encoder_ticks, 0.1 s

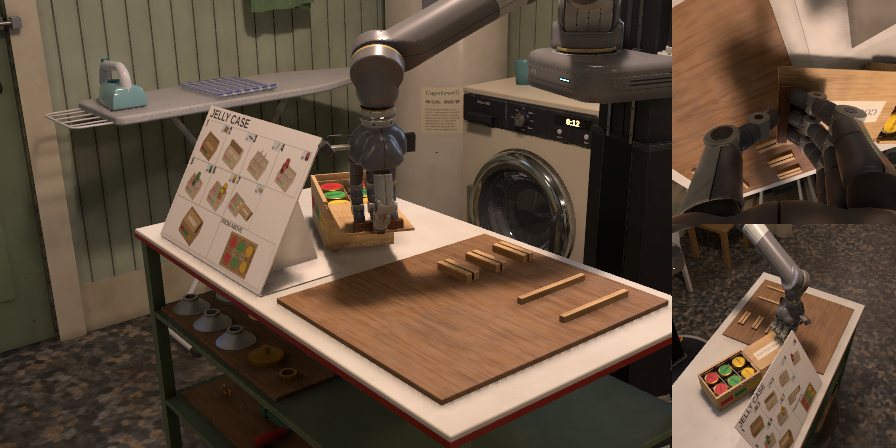R joints -57 70 -55 74 31 77 75, 642 284 126, -1 -9 -100, -14 -99 9, 9, tips 0 -18 175, 30 15 178, 0 15 177, -30 15 178. Torso joints 835. Base. Camera 1110 1615 610, -27 -91 -33, -95 29 -4
1397,2849,1428,2893,2405,2920,2905,9,0,-18,175,30,15,178,0,15,177,-30,15,178,835,0,0,2048

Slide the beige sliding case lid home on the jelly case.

1397,2851,1429,2896,2406,2916,2905,0,0,-1,168,30,4,174,0,5,174,-30,3,173,835,0,0,2048
